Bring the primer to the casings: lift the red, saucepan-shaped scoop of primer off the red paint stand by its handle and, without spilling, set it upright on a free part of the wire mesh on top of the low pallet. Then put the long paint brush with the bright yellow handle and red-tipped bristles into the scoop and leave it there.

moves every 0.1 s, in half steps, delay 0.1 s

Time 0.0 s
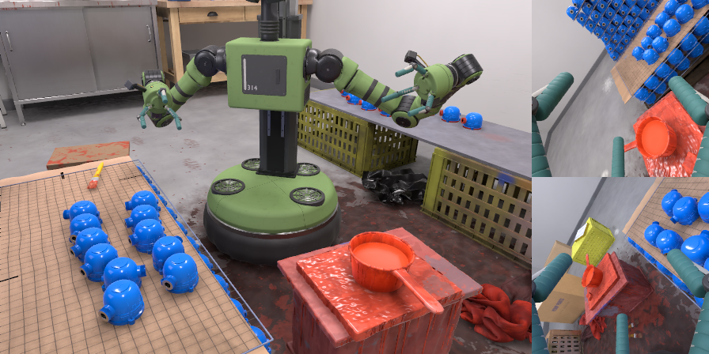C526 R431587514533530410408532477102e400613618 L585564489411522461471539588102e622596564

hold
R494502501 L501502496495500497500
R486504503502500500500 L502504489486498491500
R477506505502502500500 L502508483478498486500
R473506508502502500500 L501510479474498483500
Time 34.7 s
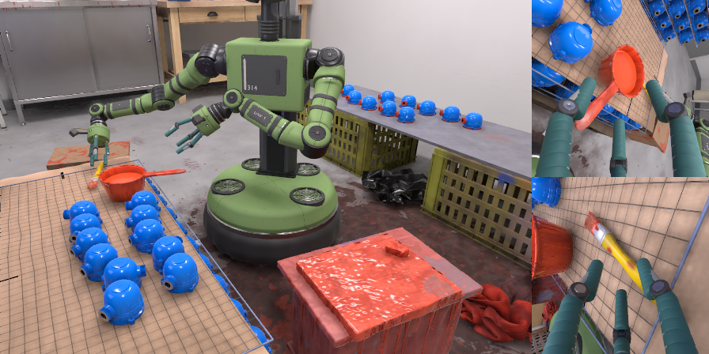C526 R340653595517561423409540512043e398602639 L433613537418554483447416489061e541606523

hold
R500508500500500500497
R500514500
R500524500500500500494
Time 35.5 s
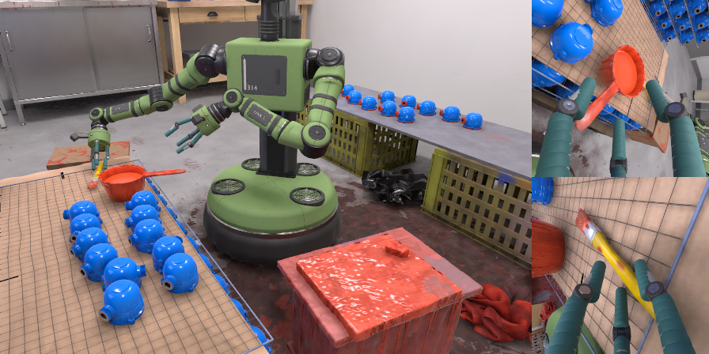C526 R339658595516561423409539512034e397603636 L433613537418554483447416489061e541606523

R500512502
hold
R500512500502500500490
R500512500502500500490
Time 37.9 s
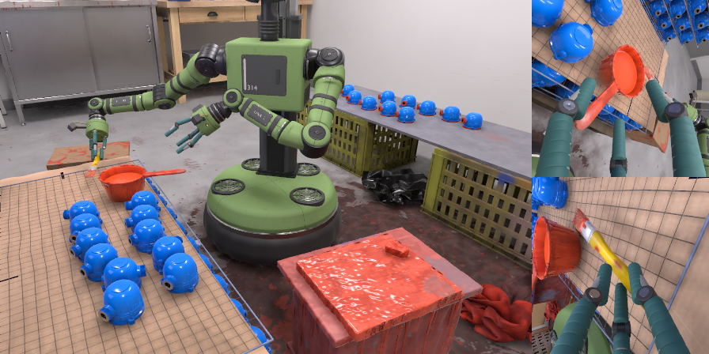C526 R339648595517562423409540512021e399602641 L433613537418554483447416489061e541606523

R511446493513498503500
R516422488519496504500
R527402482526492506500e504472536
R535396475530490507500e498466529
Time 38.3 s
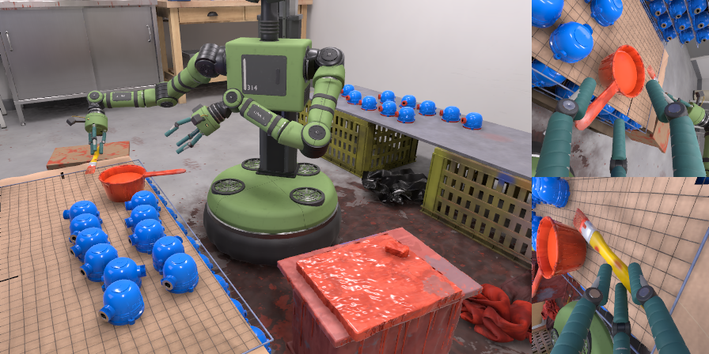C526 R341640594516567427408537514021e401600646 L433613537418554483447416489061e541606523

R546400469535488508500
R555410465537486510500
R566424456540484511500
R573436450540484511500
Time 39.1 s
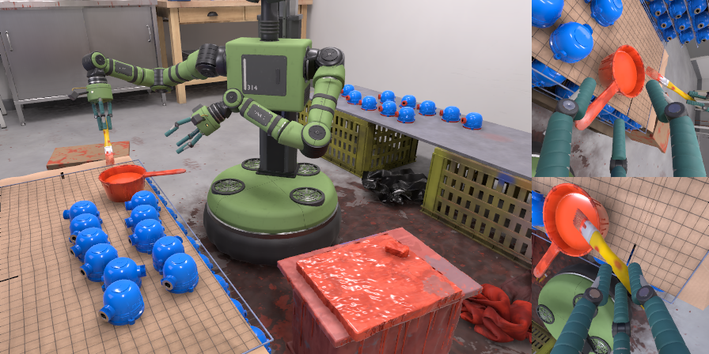C526 R361613579513593466402518511021e395586649 L433613537418554483447416489061e541606523

R543530453513490505500
R527544459507494503500
R517552467
R513556475
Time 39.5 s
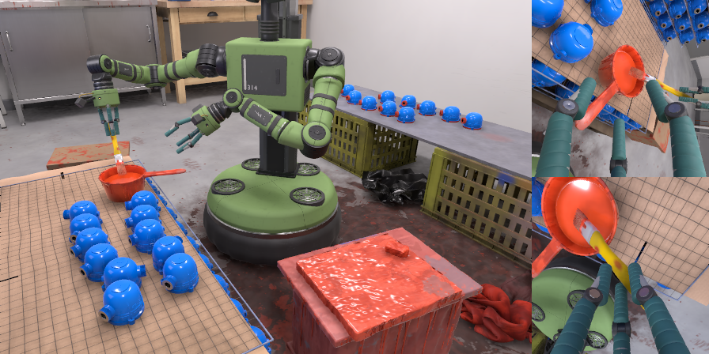C526 R370617571511597478401512506021e391582644 L433613537418554483447416489061e541606523

R508554480496500499500e505522495
R507552484e510530500
R505548487493500497500
R506544490
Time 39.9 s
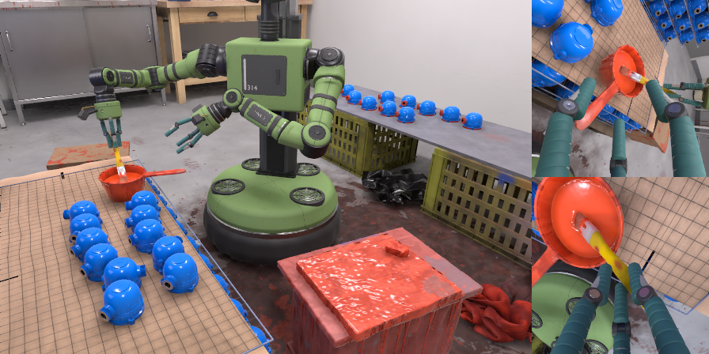C526 R371626566511597477401513506021e391585643 L433613537418554483447416489061e541606523

R503536493496500499500
R503530495498500498500
R501520496
R501512496
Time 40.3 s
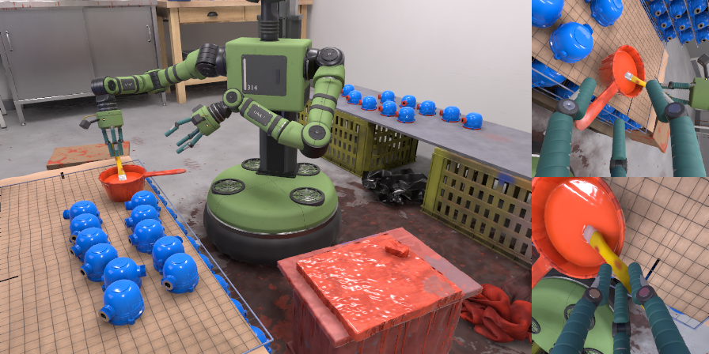C526 R372633565512596474401514506022e392587644 L433613537418554483447416489061e541606523

R500506500500500500500
hold
hold
hold
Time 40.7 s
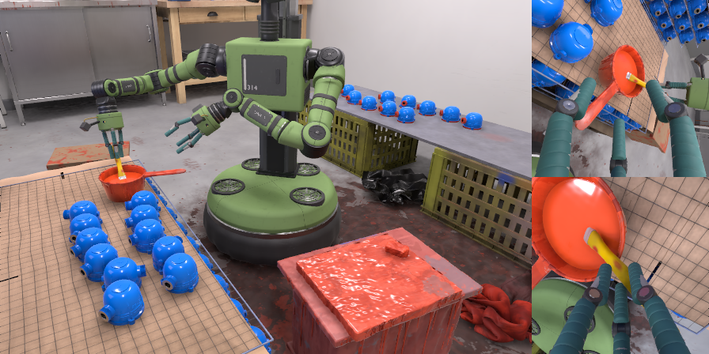C526 R372634564513596473401514505022e392588644 L433613537418554483447416489061e541606523

R500502500502500500525
hold
hold
hold
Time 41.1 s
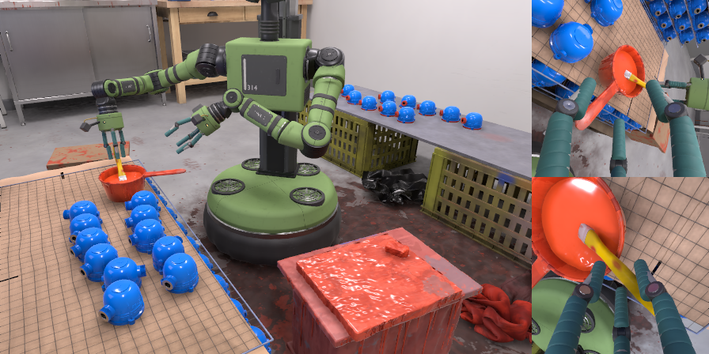C526 R372635565513596474401515505045e392588643 L433613537418554483447416489061e541606523

hold
R500494500
R500486500
R500470500
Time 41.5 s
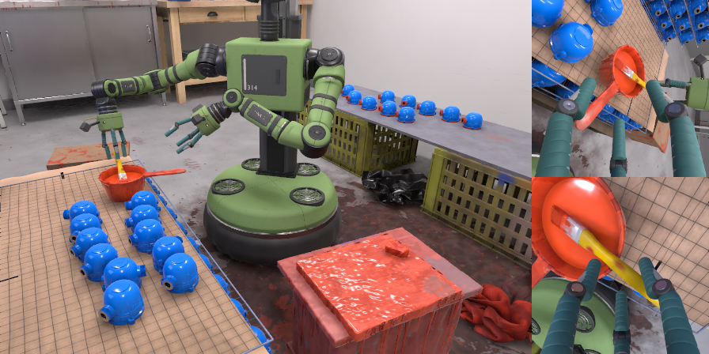C526 R372635564513596474401515505047e392587643 L433613537418554483447416489061e541606523

R500454500500500500526
R500442502496502499500
R499436504493504497500
R494432512486508493500
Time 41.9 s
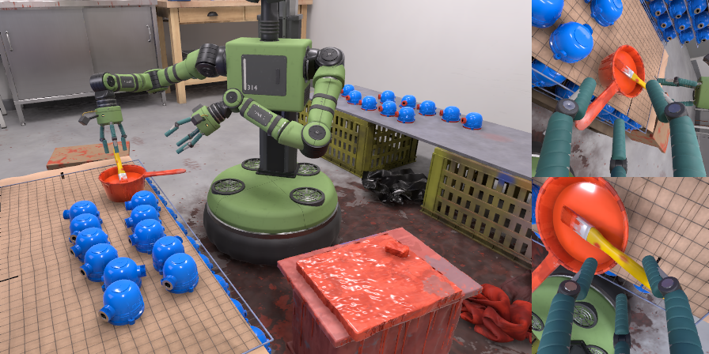C526 R372628565513596473401515506065e392587643 L433613537418554483447416489061e541606523

R491430514479512490500
R490430519475516489500
R488436519473516490500
R491450516477514491500
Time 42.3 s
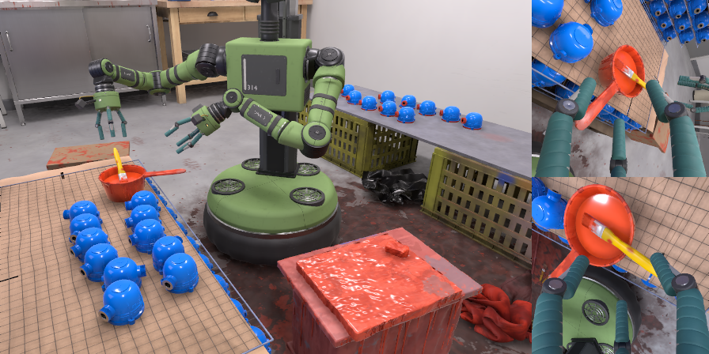C526 R371616567515591462403520510073e394589645 L433613537418554483447416489061e541606523

R492466512484510493500
R497482507
hold
R500498500
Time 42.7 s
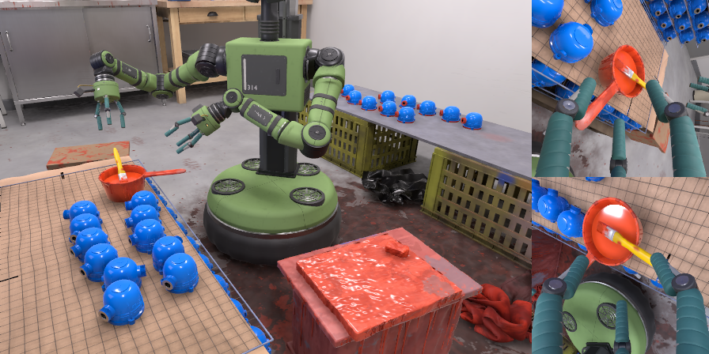C526 R370608569516586451404525514073e397593647 L433613537418554483447416489061e541606523

hold
hold
hold
hold
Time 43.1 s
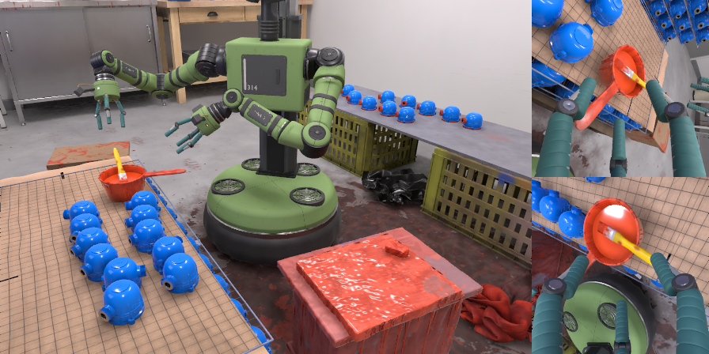C526 R370608569516586451404525514073e397593647 L433613537418554483447416489061e541606523

hold
hold
hold
hold
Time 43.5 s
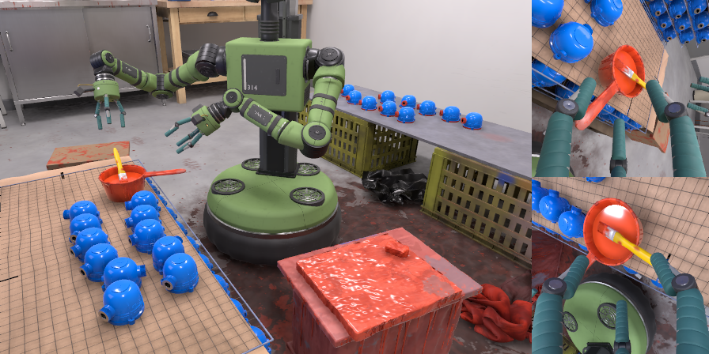C526 R370608569516586451404525514073e397593647 L433613537418554483447416489061e541606523

hold
hold
hold
hold
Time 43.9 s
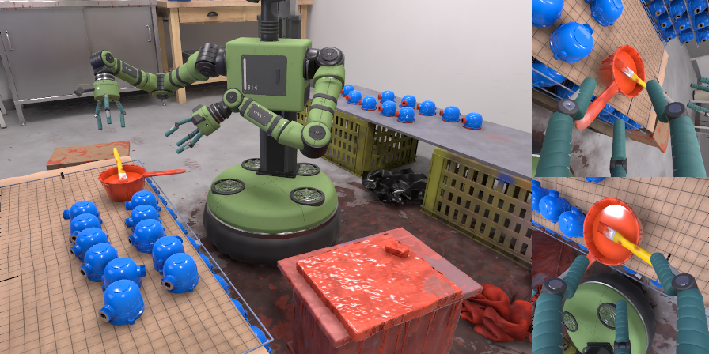C526 R370608569516586451404525514073e397593647 L433613537418554483447416489061e541606523

hold
hold
hold
hold
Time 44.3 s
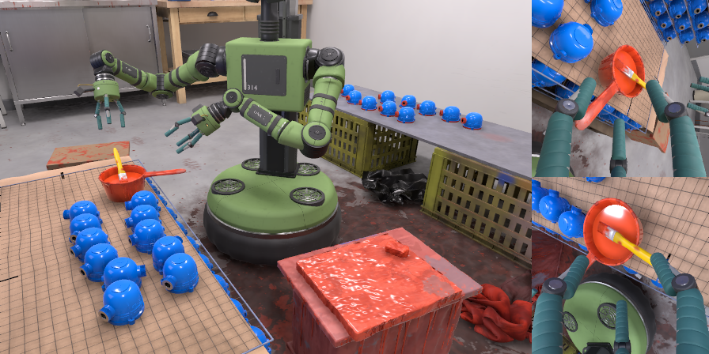C526 R370608569516586451404525514073e397593647 L433613537418554483447416489061e541606523

done
